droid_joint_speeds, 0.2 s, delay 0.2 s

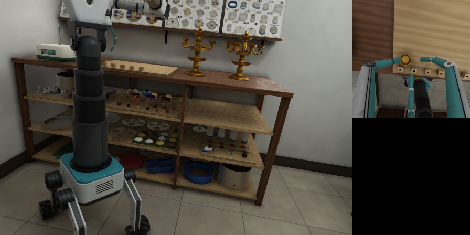R joints 60 64 -60 105 -102 96 22, 464 -298 912, -1 0 -100, -96 -26 1, 61, tips 0 -37 199, 32 18 200, -32 18 199. Torso joints 378. Base. Camera -973 380 1016, 68 -66 -33, -67 -74 10

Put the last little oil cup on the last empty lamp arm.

[-0.01, -0.01, 0.00, -0.02, -0.01, -0.02, -0.02, 0.65, 0.000, 0.000, 0.000, 0.000, 0.000, 0.000, 0.000, 0.000, 0.000, 0.000, 0.000, 0.000, 0.00]
